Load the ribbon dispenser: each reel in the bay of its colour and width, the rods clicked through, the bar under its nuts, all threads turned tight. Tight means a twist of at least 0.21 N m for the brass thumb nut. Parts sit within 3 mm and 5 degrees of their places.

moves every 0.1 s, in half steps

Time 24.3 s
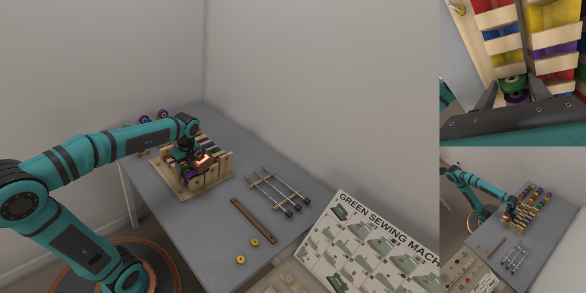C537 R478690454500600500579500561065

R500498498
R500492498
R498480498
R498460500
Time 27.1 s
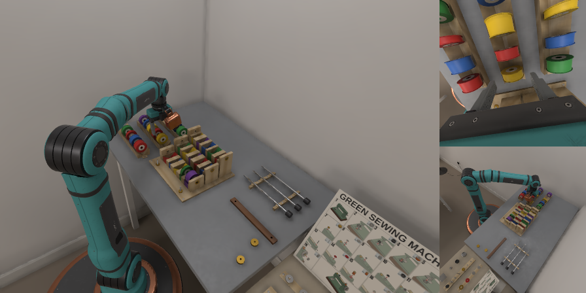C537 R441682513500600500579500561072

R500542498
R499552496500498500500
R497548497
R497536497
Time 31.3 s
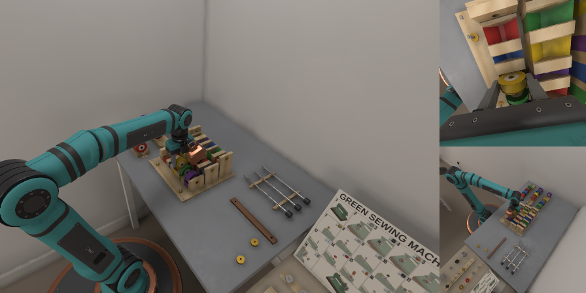C537 R470687463500600500579500561055

R500520500
R500514498
hold
hold
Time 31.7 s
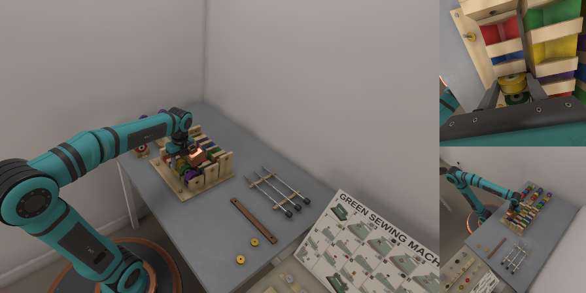C537 R471690463500600500579500561055

hold
R498500500500500500510
R498500500500500500506
hold
hold
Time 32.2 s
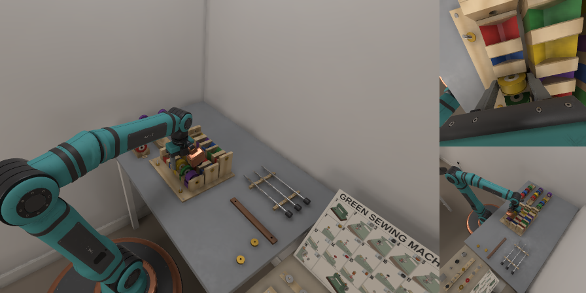C537 R470690463500600500579500561061

R498496498
R498486498
R498470498
R497444503
R492422510
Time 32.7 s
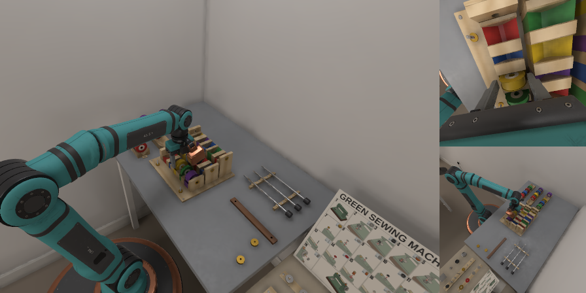C537 R470687463500600500579500561061

R475412536
R457418563
R440440588
R429462602
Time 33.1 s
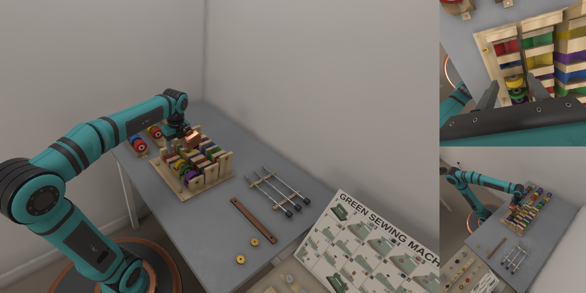C537 R465673471501600500579500561061

R423480610
R421492614
R421500614
R421506614502500502511
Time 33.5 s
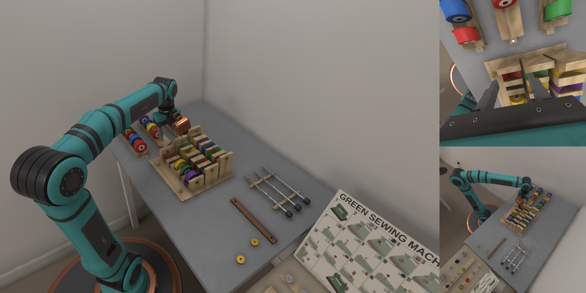C537 R453671490501600499579500561061

R421512614
R421514612
R423516612
R423516612
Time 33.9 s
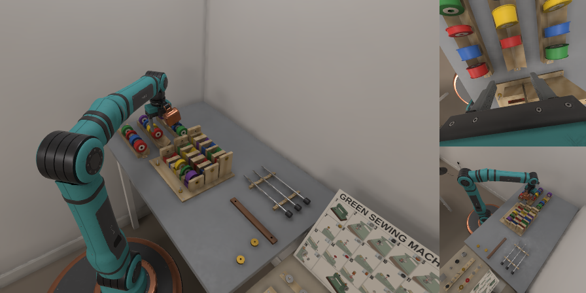C537 R441673507501600500579500561072

R423518612
R423518612
R423520612
R426520607
